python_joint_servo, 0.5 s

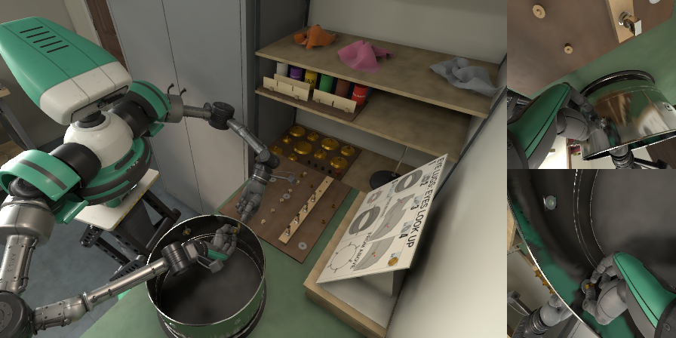R joints 77 63 -94 118 98 -26 133, 447 -31 114, 16 99 -1, 28 -5 -96, 1, tips 18 34 105, 18 58 108, 7 43 71, -10 40 63, -21 40 56. L joints 61 44 -66 91 118 -69 117, 458 15 114, -16 -99 0, 11 -2 99, 0, tips 18 -38 124, 19 -52 125, 6 -45 63, -10 -43 56, -22 -42 51. Torso joints 345. Base. Camera 664 -486 833, -24 70 -68, 95 32 0
right.servo_j([1.351, 1.098, -1.640, 2.063, 1.702, -0.457, 2.316])
right.gripper.move(0.001)
right.move_thumb(0.018, 0.034, 0.105)
right.move_index(0.018, 0.058, 0.108)
right.move_middle(0.007, 0.043, 0.071)
right.move_ring(-0.010, 0.040, 0.063)
right.move_little(-0.021, 0.040, 0.056)
left.servo_j([1.069, 0.773, -1.151, 1.588, 2.056, -1.207, 2.043])
left.gripper.move(0.000)
left.move_thumb(0.018, -0.038, 0.124)
left.move_index(0.019, -0.052, 0.125)
left.move_middle(0.006, -0.045, 0.063)
left.move_ring(-0.010, -0.043, 0.056)
left.move_little(-0.022, -0.042, 0.051)
torso.move(0.345)
base.move(0.000, 0.000, 0.000)

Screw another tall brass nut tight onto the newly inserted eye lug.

right.servo_j([1.344, 0.971, -1.551, 1.792, 2.313, -0.898, 2.337])
right.gripper.move(0.000)
right.move_thumb(0.019, 0.041, 0.103)
right.move_index(0.020, 0.050, 0.104)
right.move_middle(0.007, 0.043, 0.065)
right.move_ring(-0.010, 0.041, 0.059)
right.move_little(-0.021, 0.040, 0.052)
left.servo_j([0.815, 0.941, -1.054, 1.881, 1.833, -0.595, 1.448])
left.move_thumb(0.021, -0.052, 0.119)
left.move_index(0.019, -0.038, 0.120)
left.move_little(-0.021, -0.042, 0.051)
base.move(0.000, 0.000, -0.001)
